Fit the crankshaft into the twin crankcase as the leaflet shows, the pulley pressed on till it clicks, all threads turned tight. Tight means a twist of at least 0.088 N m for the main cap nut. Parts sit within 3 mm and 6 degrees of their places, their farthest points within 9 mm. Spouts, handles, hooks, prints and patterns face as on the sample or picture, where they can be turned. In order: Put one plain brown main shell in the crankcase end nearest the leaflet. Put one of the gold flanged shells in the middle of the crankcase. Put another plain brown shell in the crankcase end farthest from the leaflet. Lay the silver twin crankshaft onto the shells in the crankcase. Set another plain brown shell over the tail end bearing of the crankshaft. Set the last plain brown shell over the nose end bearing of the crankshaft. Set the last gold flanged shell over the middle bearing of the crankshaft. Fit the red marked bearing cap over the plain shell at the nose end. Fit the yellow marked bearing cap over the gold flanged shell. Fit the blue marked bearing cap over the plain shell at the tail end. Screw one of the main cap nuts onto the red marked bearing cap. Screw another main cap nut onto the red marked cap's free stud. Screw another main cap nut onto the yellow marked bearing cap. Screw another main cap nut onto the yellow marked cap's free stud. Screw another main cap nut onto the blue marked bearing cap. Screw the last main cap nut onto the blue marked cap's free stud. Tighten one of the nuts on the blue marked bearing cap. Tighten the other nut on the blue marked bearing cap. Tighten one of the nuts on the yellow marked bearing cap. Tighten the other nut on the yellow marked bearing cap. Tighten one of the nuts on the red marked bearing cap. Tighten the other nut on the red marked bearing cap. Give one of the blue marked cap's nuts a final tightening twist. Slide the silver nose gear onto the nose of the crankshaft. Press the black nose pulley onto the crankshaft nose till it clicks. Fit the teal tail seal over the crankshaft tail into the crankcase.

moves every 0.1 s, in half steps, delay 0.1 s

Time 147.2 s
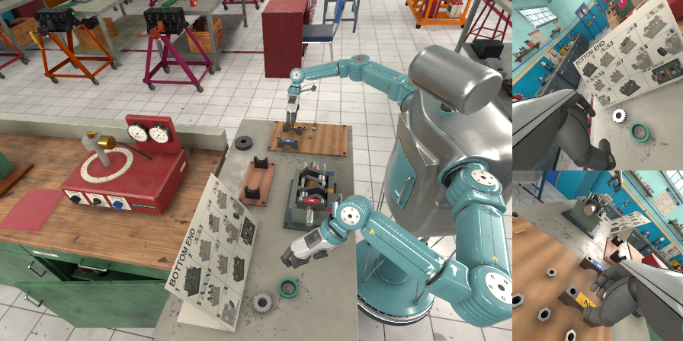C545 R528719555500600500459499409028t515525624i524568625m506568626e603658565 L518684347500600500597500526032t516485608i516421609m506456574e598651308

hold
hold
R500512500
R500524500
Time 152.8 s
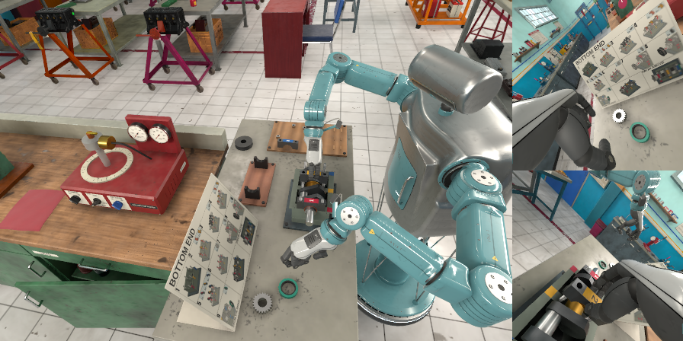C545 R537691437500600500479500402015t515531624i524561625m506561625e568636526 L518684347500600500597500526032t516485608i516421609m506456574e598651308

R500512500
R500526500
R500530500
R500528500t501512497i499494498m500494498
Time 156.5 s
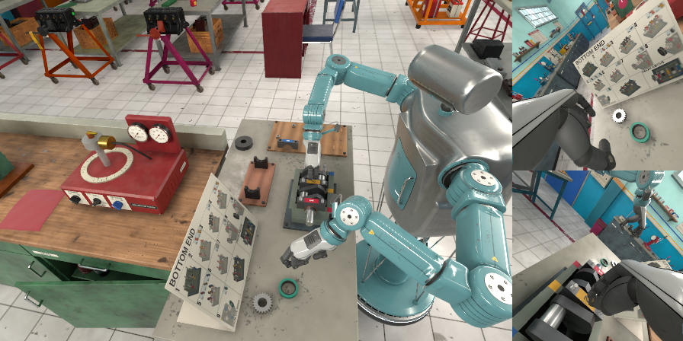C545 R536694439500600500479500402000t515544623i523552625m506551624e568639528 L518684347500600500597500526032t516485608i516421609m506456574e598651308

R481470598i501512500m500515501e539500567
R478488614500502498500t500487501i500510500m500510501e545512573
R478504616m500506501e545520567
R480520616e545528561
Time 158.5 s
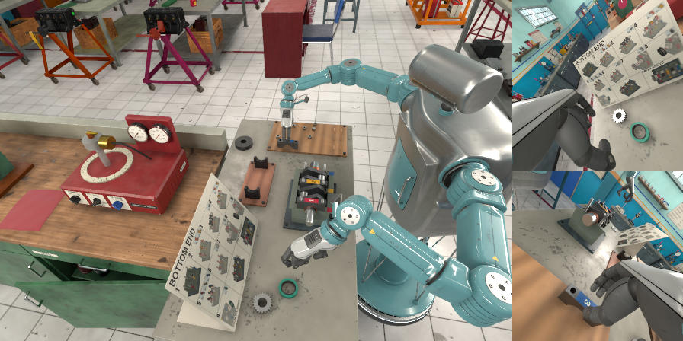C545 R520719527500600500474500403028t515525625i524568625m506568625e592658559 L518684347500600500597500526032t516485608i516421609m506456574e598651308

R500514500
R500526500
R500530500
R500524500t500504500i500497500m500497500
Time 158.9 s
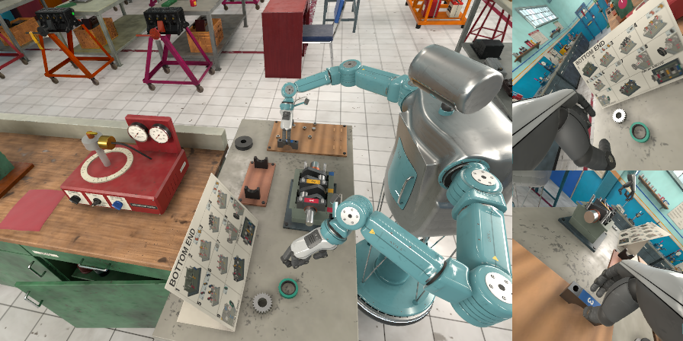C545 R520722527500600500474500403028t515525625i524568625m506568625e592660559 L518684347500600500597500526032t516485608i516421609m506456574e598651308

R500516500t500506500i500495500m500495500
Rt500506500i500495500m500495500
R500502500t500505500i500495500m500495500
Rt500500499i500495500m500495500
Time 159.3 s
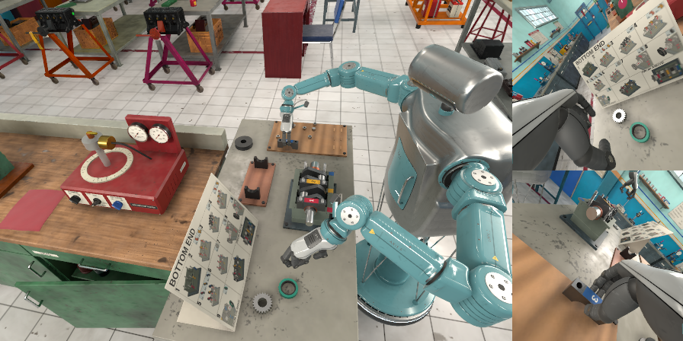C545 R520725527500600500474500403019t515530625i524564625m506564625e592661558 L518684347500600500597500526032t516485608i516421609m506456574e598651308

Rt500499500i500497500m500494500
Rt500507498i499498499m500498498
Rt501514496i499496498m500497497
Rt502520494i499494498m500495497
Rt502517495
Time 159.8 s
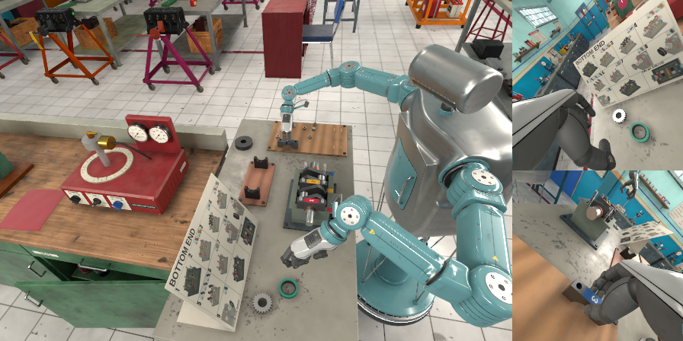C545 R520725527500600500474500403017t515530624i524561625m506561625e592661558 L518684347500600500597500526032t516485608i516421609m506456574e598651308

Ri499493498
Rm499493497
hold
R500498498
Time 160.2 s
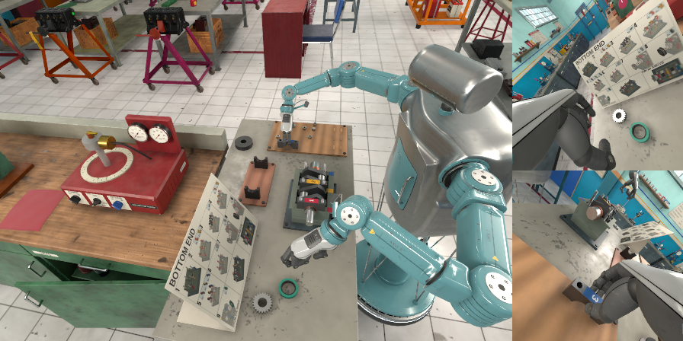C545 R520725527500600500474500403016t515532624i524562625m507562625e592661558 L518684347500600500597500526032t516485608i516421609m506456574e598651308

R500488496
R503474490
R510456469500500502500
R516440447e513468511
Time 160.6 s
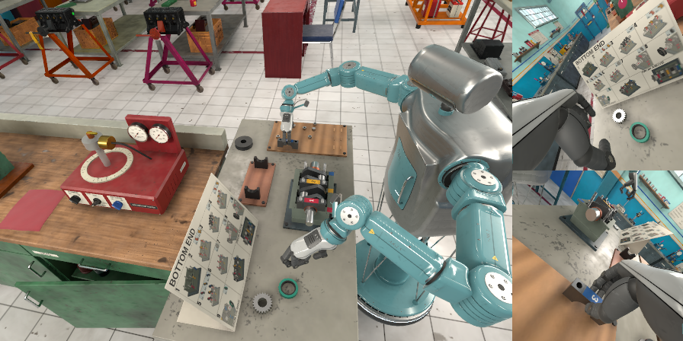C545 R521723526500600500474500403016t515532624i524562625m506562625e592660559 L518684347500600500597500526032t516485608i516421609m506456574e598651308

R523426424500498500500e509462507
R528418412e502460502
R531416405500498500500
R531416405500498500500
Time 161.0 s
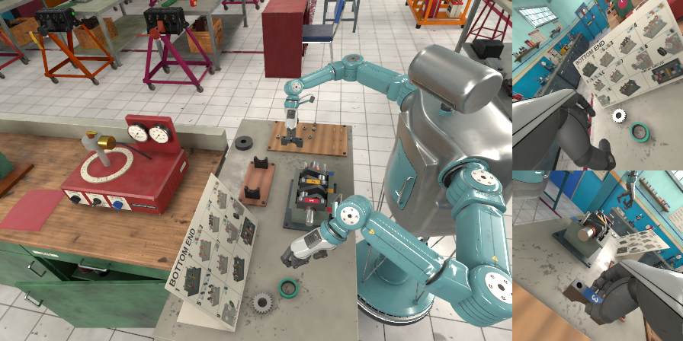C545 R525709511500600501475501403015t515532624i524562625m506562625e594653560 L518684347500600500597500526032t516485608i516421609m506456574e598651308

R531420404
R531424400498496498500e476464480
R533432395e470462472
R534444391e465460464
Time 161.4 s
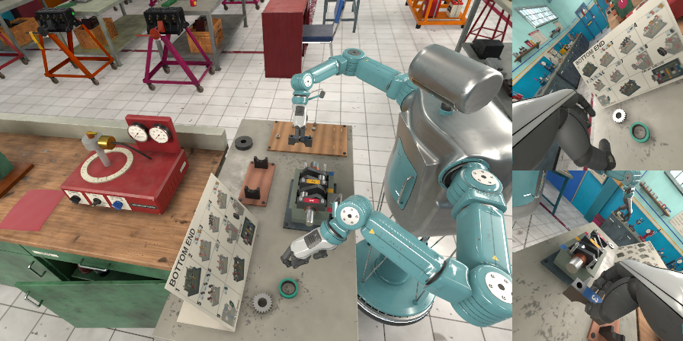C545 R532692490500600501477501403015t515532624i524562625m506562625e591646557 L518684347500600500597500526032t516485608i516421609m506456574e598651308

R536466387498498500500e463468461
R536492391500496500500e461474457
R528510416e467484462
R518516445498498500500
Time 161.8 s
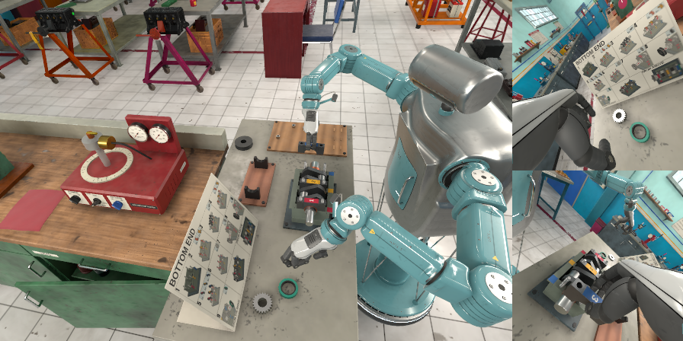C545 R539685467500600501479501402015t515532624i524562625m506562625e583639549 L518684347500600500597500526032t516485608i516421609m506456574e598651308

R508512473
hold
R500498500
hold
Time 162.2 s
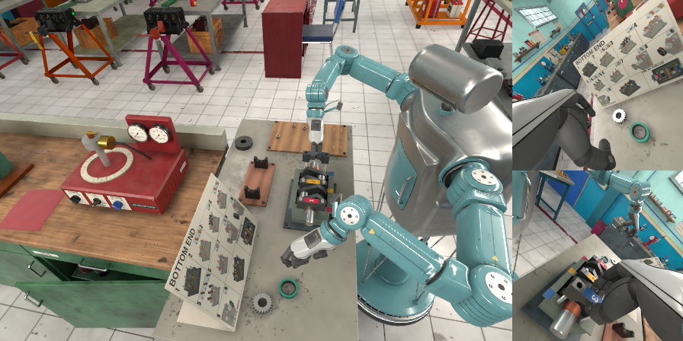C545 R542687459500600500480500402015t515532624i524562625m506562625e580638545 L518684347500600500597500526032t516485608i516421609m506456574e598650308

hold
hold
R498502500500500498500
R498508502498500496500
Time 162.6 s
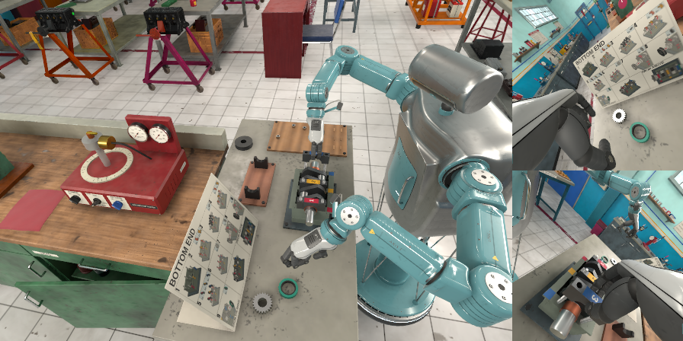C545 R542687459500600500479500402015t515532624i524562625m506562625e580638545 L518684347500600500597500526032t516485608i516421609m506456574e598650308

R498510500
R500510500
R500510500
R500508500
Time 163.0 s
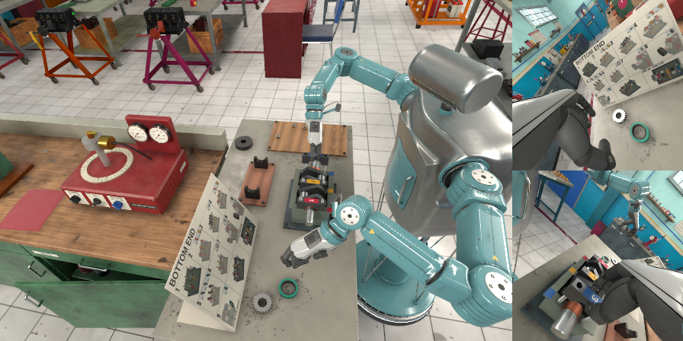C545 R541690459502600499480499402015t515532624i524562625m506562625e579640546 L518684347500600500597500526032t516485608i516421609m506456574e598650308

R500504500
hold
hold
Rt501515496i498492497
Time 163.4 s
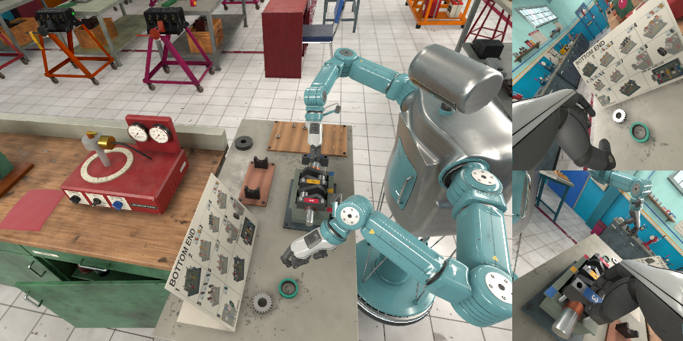C545 R541691459502600499479499402015t515532624i524562625m506562625e579641546 L518684347500600500597500526032t516485608i516421609m506456574e598650308

R500500500
R500512500
R502526500
R502532500
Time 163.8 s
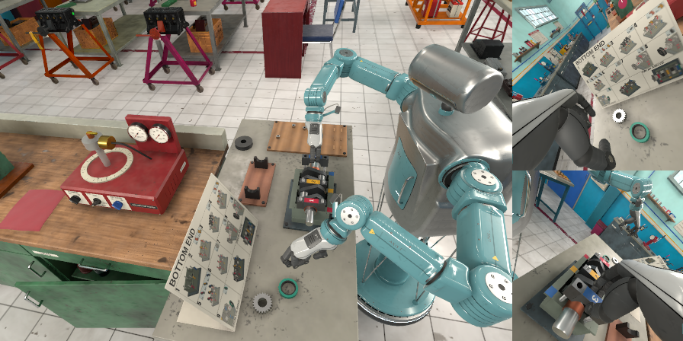C545 R541692459502600499479499402016t515531624i523562625m506562625e579641546 L518684347500600500597500526032t516485608i516421609m506456574e598650308

R500532500t501511497i499494498m500495498
R500520500t500504499i500498499m500498499
Rt500499500i500501500m500501500
Rt500499500i500501500m500501500
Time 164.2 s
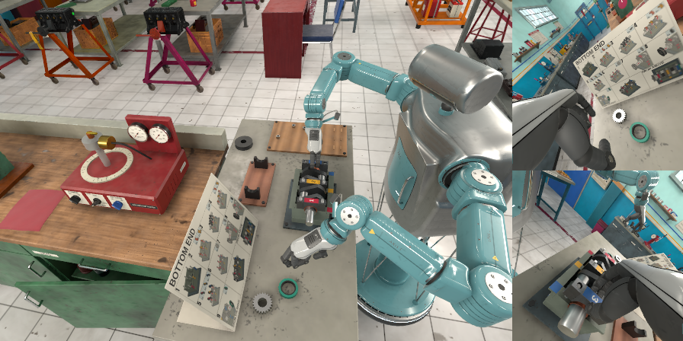C545 R542699459502600499479499402016t515531625i523562625m506562625e579644546 L518684347500600500597500526032t516485608i516421609m506456574e598651308

Rt500498500i500502500m500502500
Rt500497500m500503500
Ri500502500
Ri500502500
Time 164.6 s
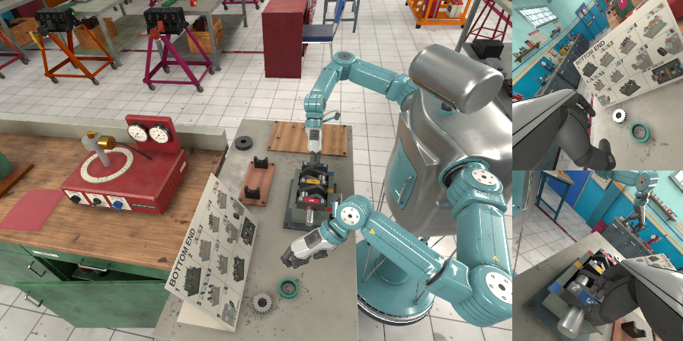C545 R542698459502600499479499402020t515529625i523564625m506564625e579644546 L518684347500600500597500526032t516485608i516421609m506456574e598650308

R500498500
R500492500
R500484500502500502500e502486500
R502482500502500504500e504478500
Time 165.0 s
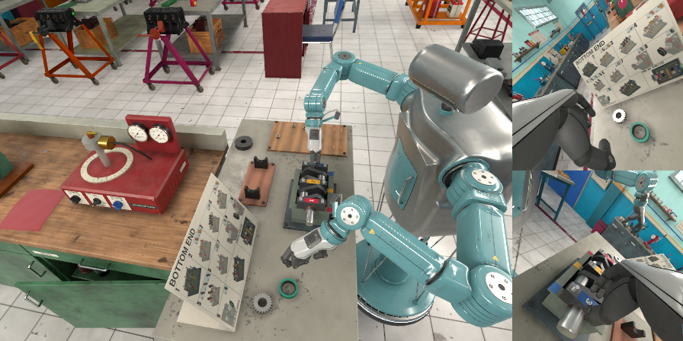C545 R542697459502600499479499402023t515528624i523566625m506566625e579644546 L518684347500600500597500526032t516485608i516421609m506456574e598650308

R502484500t500504500i500498500m500498500e502484498
R500488500t500506500i500496500m500495500e502496502
hold
Rt500505500i500496500m500495500
